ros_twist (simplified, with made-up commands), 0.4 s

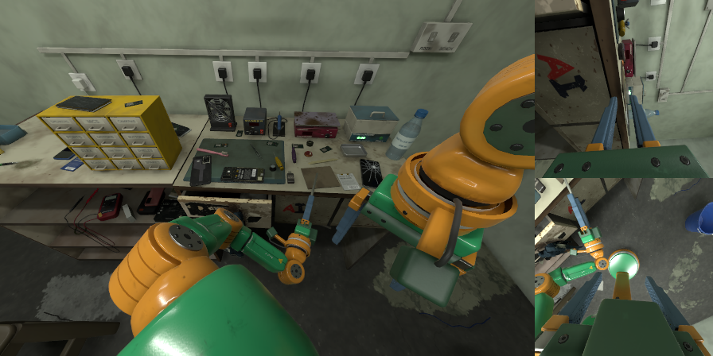R 278 20 219, 0 0 -100, 0 -100 0, 80. L 449 200 5, 91 41 -1, 1 0 100, 24. Camera 109 58 493, 48 48 -73, 71 -70 0

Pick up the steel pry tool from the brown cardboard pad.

right_twist: {linear: {x: 0.000, y: 0.001, z: 0.000}, angular: {x: 0.00, y: 0.00, z: 0.00}}
right_gripper: {position: 0.080}
left_twist: {linear: {x: 0.057, y: 0.028, z: -0.001}, angular: {x: 0.00, y: 0.00, z: 0.00}}
left_gripper: {position: 0.024}
